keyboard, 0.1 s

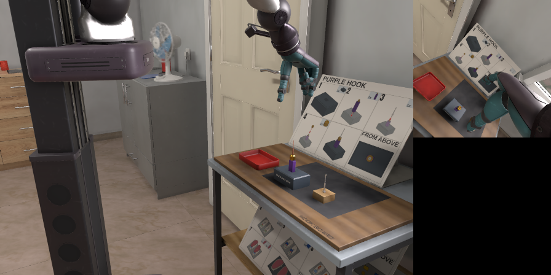R 235 189 911, 0 100 0, 79 0 62, 96, tips 15 -12 123, 23 106 124, 6 106 125, -10 40 66, -21 39 60. Base. Camera 461, -1 32 95, 100 3 0

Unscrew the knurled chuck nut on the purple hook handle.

> f10
